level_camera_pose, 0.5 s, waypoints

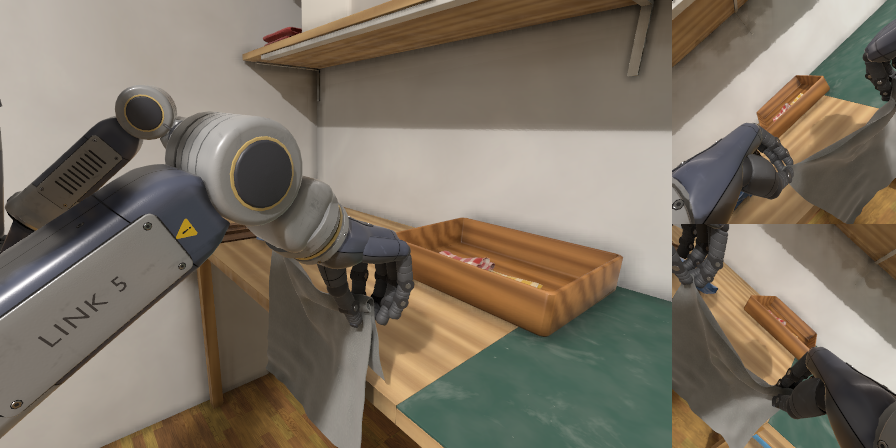R 30 198 365, 16 97 19, 65 -25 72, 0, tips 15 35 126, 22 49 125, 4 51 126, -13 47 122, -28 49 109. L -92 158 540, 22 97 9, -89 24 -39, 0, tips 16 -41 122, 21 -54 124, 4 -54 124, -13 -51 122, -27 -53 109. Base. Camera 1070, 0 27 96, 100 -1 0
R508550341516597519565475572000t500500500i500500500m500500500r500500500l500500500 L477540385522597509411524461000t500500500i500500500m500500500r500500500l500500500 B500500500

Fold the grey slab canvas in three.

R515553346515597519565476572000t501521493i498492496m500494497l500501500 L486545392522597509411524461000t501495498i500505498m500501500
